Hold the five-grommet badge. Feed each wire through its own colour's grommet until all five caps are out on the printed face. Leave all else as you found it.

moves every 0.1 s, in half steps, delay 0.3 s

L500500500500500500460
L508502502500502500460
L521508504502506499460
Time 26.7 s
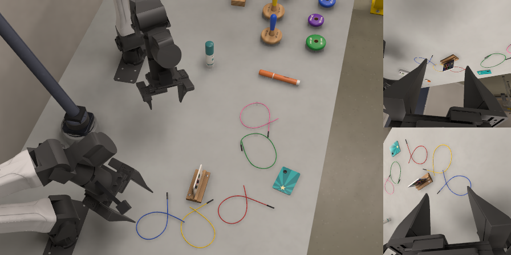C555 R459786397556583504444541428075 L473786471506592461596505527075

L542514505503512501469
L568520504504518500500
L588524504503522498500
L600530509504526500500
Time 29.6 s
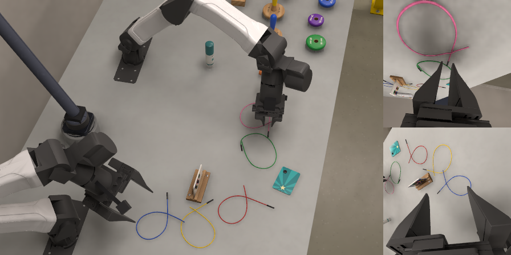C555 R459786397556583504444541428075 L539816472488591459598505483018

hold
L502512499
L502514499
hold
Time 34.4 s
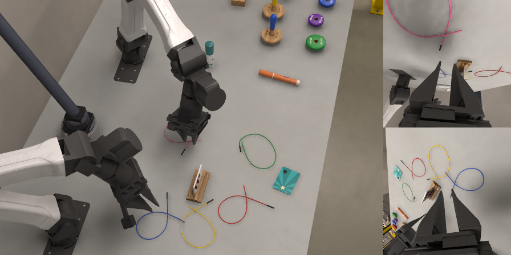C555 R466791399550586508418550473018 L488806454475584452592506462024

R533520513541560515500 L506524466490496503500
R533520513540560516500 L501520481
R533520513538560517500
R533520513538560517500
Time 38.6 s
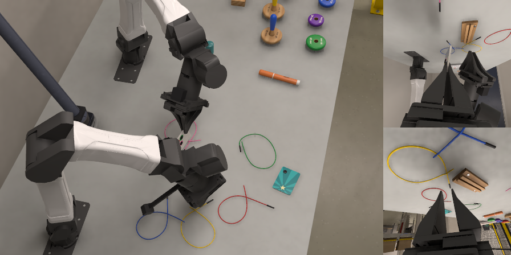C555 R491808412538589525453496588018 L485789450466576444583495444002

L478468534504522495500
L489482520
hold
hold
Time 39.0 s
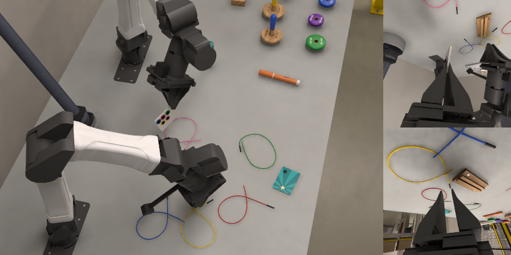C555 R491808412538589525453496588018 L477778462459581457565493424002

hold
R504504500500498500500
R504506500500494500500
R504510502500484500500
R502514503502478499500
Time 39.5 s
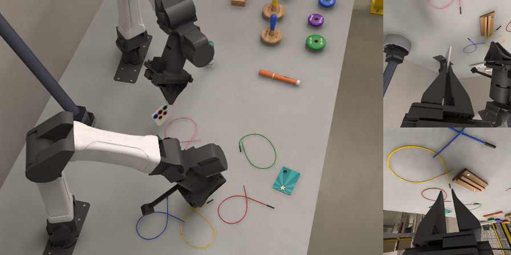C555 R491808412538589525453496588018 L476776464458581460561493421002

R501518502502474499500
R501520502502474499500
R501520502500478500500
R499520503500484500500
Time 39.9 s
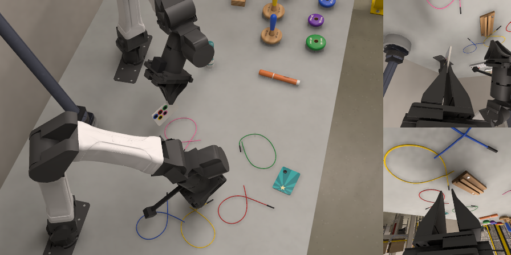C555 R491809412536590527447496585018 L476776464458581460561493421002

R499522503500490500500
R501526502
R503526501
R503522501
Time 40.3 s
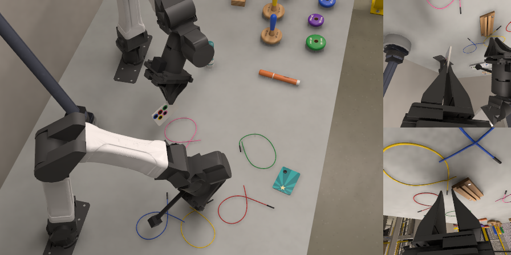C555 R491813412531589532436496576018 L476776464458581460561493421002

R501514502
hold
hold
R500510500502498499497
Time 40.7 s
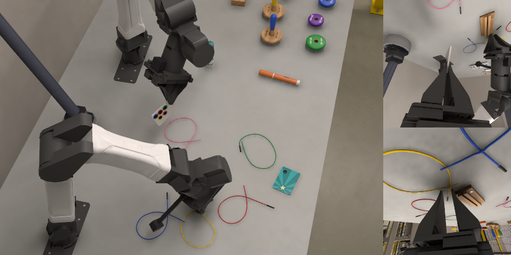C555 R491817412530590532434495575017 L476776464458581460561493421002

hold
R498510501500498500497
hold
R498510501501500502497
